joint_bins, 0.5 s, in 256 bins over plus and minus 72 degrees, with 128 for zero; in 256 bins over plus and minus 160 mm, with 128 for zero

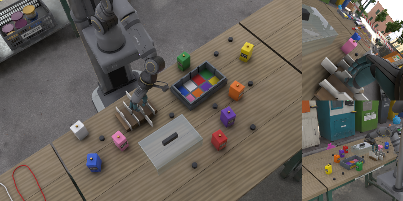R joints -17 26 -11 97 -37 62 107, 507 -46 80, 0 0 -100, 14 -99 0, 19, tips 13 24 104, 20 55 105, 5 55 105. Torso joints 521. Base. Camera 1204 -217 1285, -50 16 -85, 46 88 -10

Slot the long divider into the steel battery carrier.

128 129 128 129 128 127 129 52 128 130 128 128 126 128 128 126 128 128 128 128 128
